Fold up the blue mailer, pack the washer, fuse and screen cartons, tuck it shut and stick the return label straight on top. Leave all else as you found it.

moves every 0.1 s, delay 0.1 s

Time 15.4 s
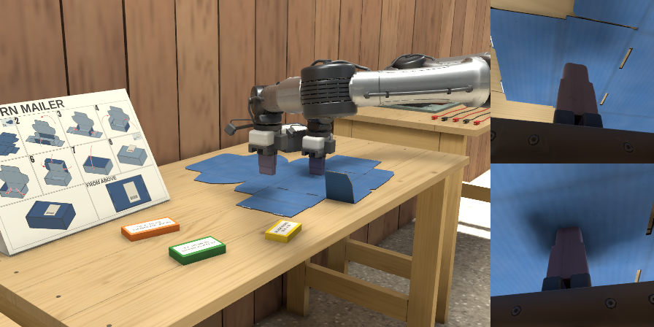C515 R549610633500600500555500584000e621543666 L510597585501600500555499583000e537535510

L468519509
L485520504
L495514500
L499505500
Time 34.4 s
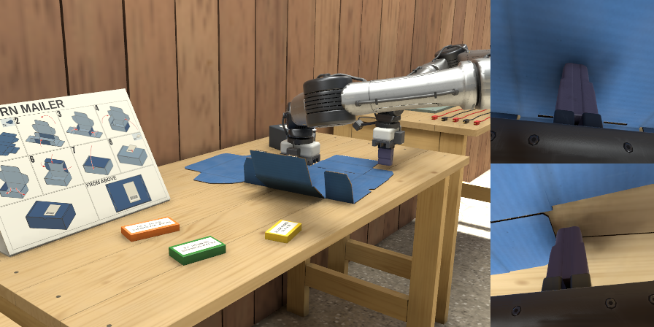C515 R602608648500600500556500583000e663538697 L535611612500600500583500445000e541543533

R499507498
R498503497
R497501495
R496501493
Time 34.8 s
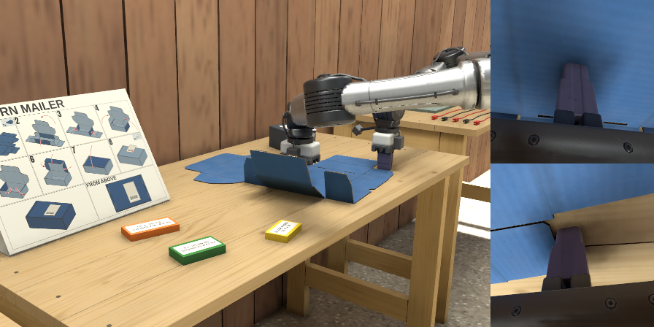C515 R601611648500600500556500583000e662540696 L535611612500600500583500445000e541543533

R497500494
R498499496
R498496496
R498491496 L501509499500500500500
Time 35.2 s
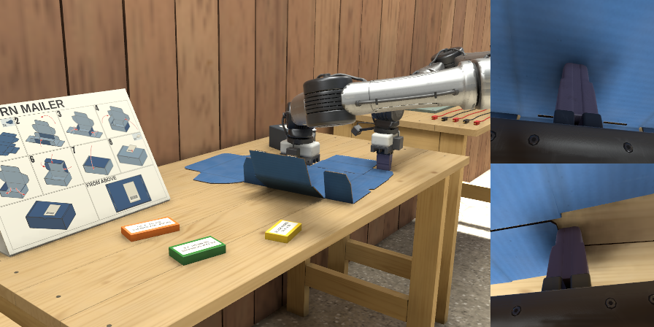C515 R600611646501600501556499583000e660540695 L535611612500600500583500445000e541543533

R497485496e498489501
R496482494
R494479491
R491477487
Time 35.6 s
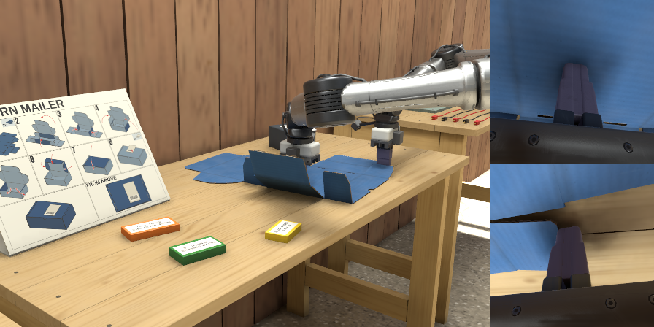C515 R600607646501600500556499583000e659537696 L535611612500600500583500444000e541543533

R488478482
R485481478
R482485474
R479490471
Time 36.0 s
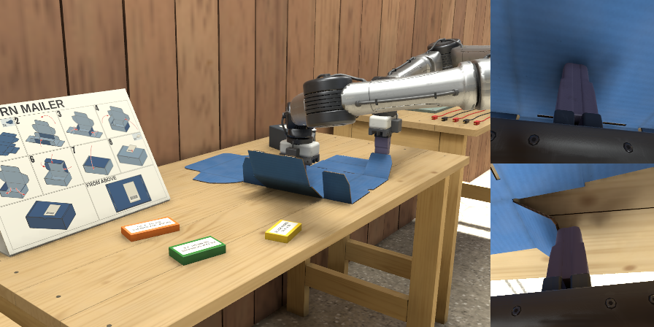C515 R596596640501600501556499583000e654532694 L535611612500600500583500444000e541543533

R479499469e469500484
R481503471e470502483
R483511474e473507483
R485519477e476513483
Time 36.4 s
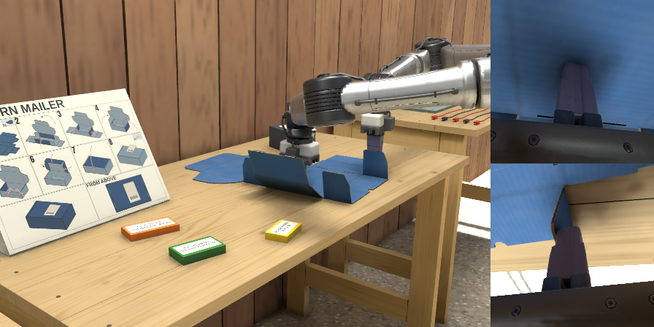C515 R588594628500600500556500583000e642532687 L535611612500600500583500444000e541543533

R490527484e484517487
R497533491e492520492
R502523498e498512497
R504507504
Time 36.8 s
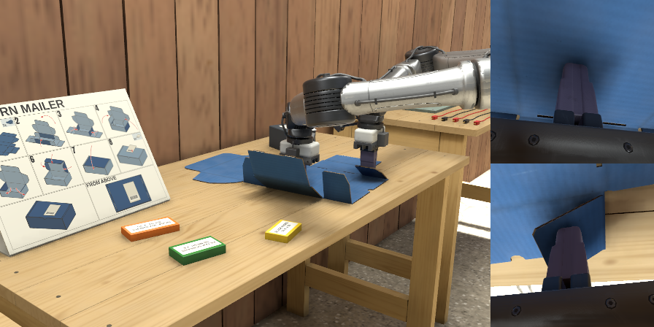C515 R583603621500600500556500583000e634539681 L535611612500600500583500444000e541543533

R510485513
R516473521
R515479522
R512493521
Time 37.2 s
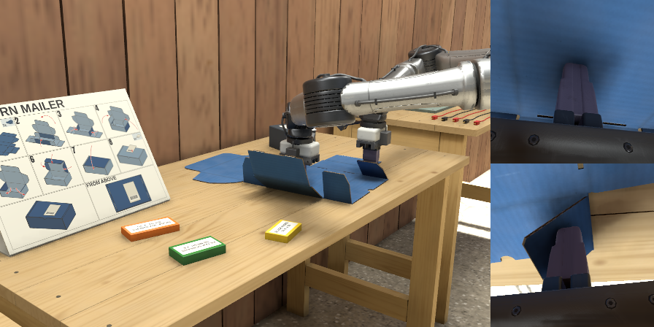C515 R586601625500600500556500583000e639536685 L535611612500600500583500444000e541543533

R514500528
R517501539e532495517
R514502546e536494518
R508502548e532496514
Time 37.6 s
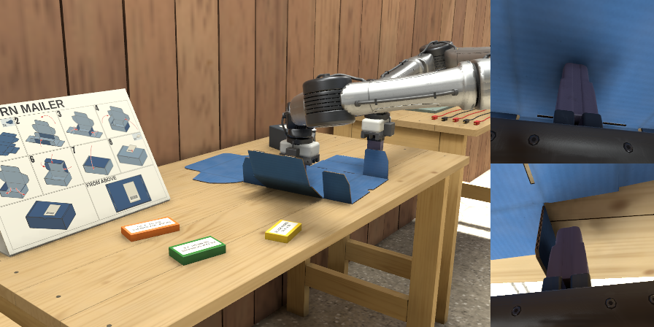C515 R591599638500600500555500583000e650534692 L535611612500600500583500444000e541543533

R503502550e526497510
R500504550
R499504550
R499504550
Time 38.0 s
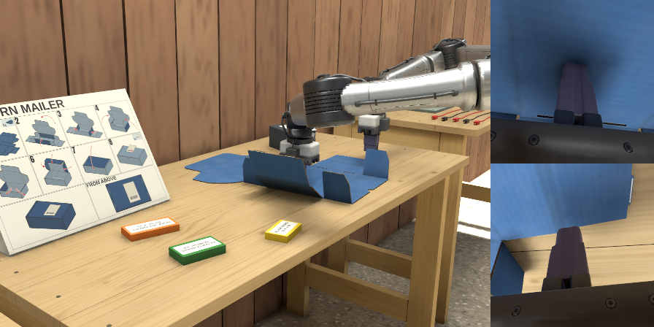C515 R592600659500600500555500583000e662533697 L535611612500600500583500444000e541543533

R499504549
R499506544
R500511529
R501516513
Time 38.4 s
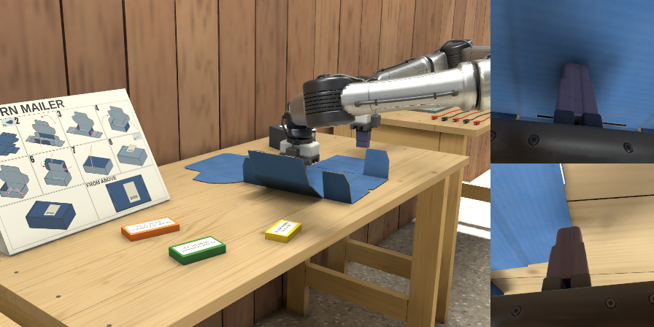C515 R590601679500600500555500583000e667534698 L535611612500600500583500444000e541543533

R501512502
R501505500
Re499496500
hold
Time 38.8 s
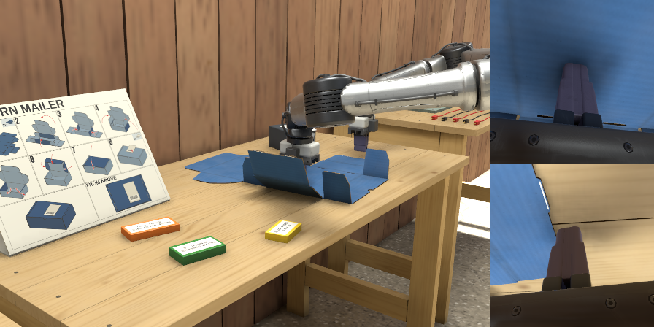C515 R590606682500600500555500583000e667536698 L535611612500600500583500444000e541543533

hold
hold
hold
R503501499
hold
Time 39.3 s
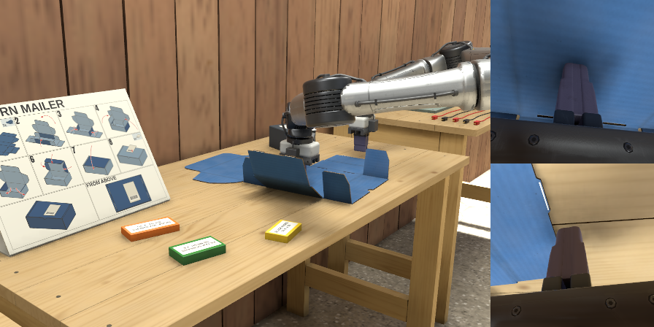C515 R590606682500600500555500583000e667535698 L535611612500600500583500444000e541543533

hold
hold
R502506498500501500500
R502512497500502500500
R502514497
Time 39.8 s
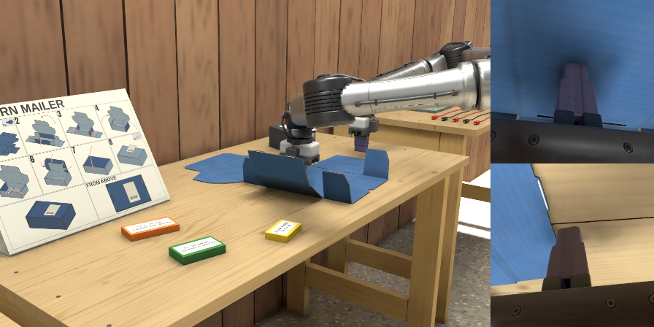C515 R591607682500600500556500583000e667535698 L535611612500600500583500444000e541543533

R501511499
R501507498
R499503496
R497501494
